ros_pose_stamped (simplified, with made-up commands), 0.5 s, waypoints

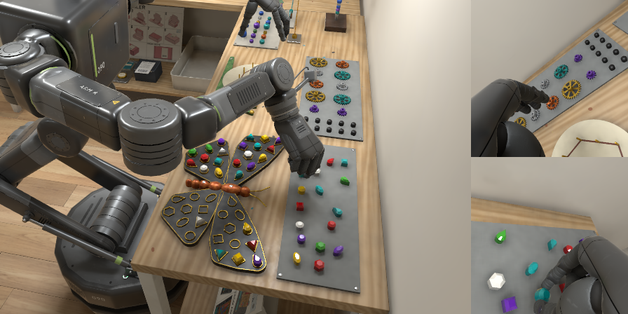R 606 -145 836, 1 0 -100, 77 -64 1, 5, tips 15 32 125, 16 59 126, 6 44 66, -10 41 59, -21 40 54. L 448 231 961, 0 0 -100, -100 0 0, 96, tips 15 12 123, 21 -106 124, 4 -106 125, -13 -107 122, -28 -104 102. Base. Camera 583 -776 1467, -15 71 -69, 98 20 0
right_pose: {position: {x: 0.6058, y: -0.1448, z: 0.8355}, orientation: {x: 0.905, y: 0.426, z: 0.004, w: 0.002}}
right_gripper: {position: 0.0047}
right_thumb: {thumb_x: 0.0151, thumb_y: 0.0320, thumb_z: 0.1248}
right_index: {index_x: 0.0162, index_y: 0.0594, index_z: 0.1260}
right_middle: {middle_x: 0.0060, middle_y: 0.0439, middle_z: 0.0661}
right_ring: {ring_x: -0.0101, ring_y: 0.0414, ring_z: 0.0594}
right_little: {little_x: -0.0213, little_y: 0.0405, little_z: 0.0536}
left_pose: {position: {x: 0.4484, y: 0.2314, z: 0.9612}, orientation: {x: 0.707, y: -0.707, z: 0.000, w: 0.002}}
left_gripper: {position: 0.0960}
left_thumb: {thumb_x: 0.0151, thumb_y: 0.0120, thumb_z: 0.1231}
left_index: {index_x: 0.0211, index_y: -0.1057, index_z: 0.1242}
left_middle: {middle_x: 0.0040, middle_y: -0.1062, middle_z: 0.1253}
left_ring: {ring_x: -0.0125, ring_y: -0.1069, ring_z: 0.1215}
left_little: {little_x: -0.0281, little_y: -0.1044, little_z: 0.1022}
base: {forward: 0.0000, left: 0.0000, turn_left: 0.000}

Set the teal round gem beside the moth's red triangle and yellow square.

right_pose: {position: {x: 0.5221, y: -0.2853, z: 0.8344}, orientation: {x: 0.877, y: 0.481, z: 0.001, w: 0.002}}
right_gripper: {position: 0.0000}
right_thumb: {thumb_x: 0.0157, thumb_y: 0.0390, thumb_z: 0.1228}
right_index: {index_x: 0.0170, index_y: 0.0529, index_z: 0.1242}
right_middle: {middle_x: 0.0060, middle_y: 0.0438, middle_z: 0.0664}
right_ring: {ring_x: -0.0105, ring_y: 0.0417, ring_z: 0.0592}
right_little: {little_x: -0.0207, little_y: 0.0404, little_z: 0.0537}
left_pose: {position: {x: 0.4485, y: 0.2310, z: 0.9611}, orientation: {x: 0.707, y: -0.707, z: 0.000, w: 0.001}}
